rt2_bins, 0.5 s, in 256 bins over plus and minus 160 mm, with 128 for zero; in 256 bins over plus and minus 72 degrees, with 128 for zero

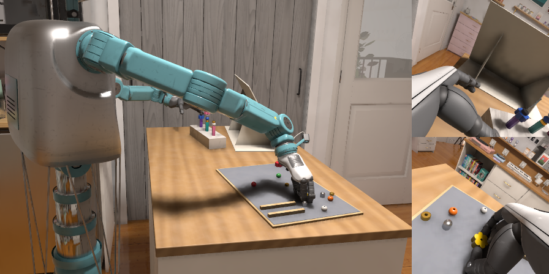R 460 -624 5, 16 -8 -98, -42 -91 0, 12, tips 17 27 105, 18 65 107, 7 43 72. L 635 193 95, -8 -92 -37, -99 4 12, 96, tips 15 12 123, 21 -106 124, 4 -106 125. Base. Camera -360 -1256 463, 57 77 -27, 81 -59 2

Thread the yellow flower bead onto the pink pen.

0 128 128 131 128 128 128 231 128 128 128 128 128 128 128 128 125 128 128 128 128 128 128 0 128 128 128 128 128 128 128 128 128 128 128 128
